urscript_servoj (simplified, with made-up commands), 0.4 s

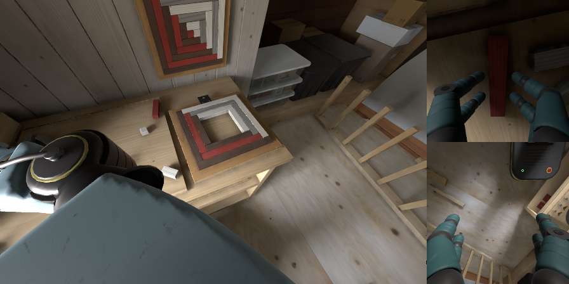R joints 116 98 -97 135 101 -106 -51, 308 -350 210, 0 0 -100, 0 100 0, 112, tips 19 -66 131, 19 66 131, -19 66 131, -19 -66 131. L joints 95 134 -108 43 -81 77 -44, -137 749 45, 0 0 -100, 67 75 0, 40, tips 18 28 131, 19 -28 131, -19 -28 131, -19 28 131. Torso joints 602. Base. Head 38 55. Camera 106 45 551, 45 35 -82, 61 -79 0
right: servoj([2.0222, 1.7054, -1.6912, 2.3506, 1.7636, -1.8418, -0.8960])
right: rq_move(0)
right: set_thumb([0.019, -0.066, 0.131])
right: set_index([0.019, 0.066, 0.131])
right: set_middle([-0.019, 0.066, 0.131])
right: set_ring([-0.019, -0.066, 0.131])
left: servoj([1.6525, 2.3392, -1.8879, 0.7439, -1.4142, 1.3520, -0.7623])
left: rq_move(164)
left: set_thumb([0.018, 0.028, 0.131])
left: set_index([0.019, -0.028, 0.131])
left: set_middle([-0.019, -0.028, 0.131])
left: set_ring([-0.019, 0.028, 0.131])
set_torso([0.602])
set_base([0.000, 0.000, 0.0000])
set_head([0.6621, 0.9609])

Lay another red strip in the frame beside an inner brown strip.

left: servoj([1.6816, 2.3294, -1.9173, 0.7230, -1.4184, 1.3356, -0.7660])
left: rq_move(205)
left: set_thumb([0.018, 0.020, 0.131])
left: set_index([0.019, -0.017, 0.131])
left: set_middle([-0.019, -0.019, 0.131])
left: set_ring([-0.019, 0.019, 0.131])
set_base([0.000, 0.000, -0.0001])
set_head([0.6602, 0.9601])
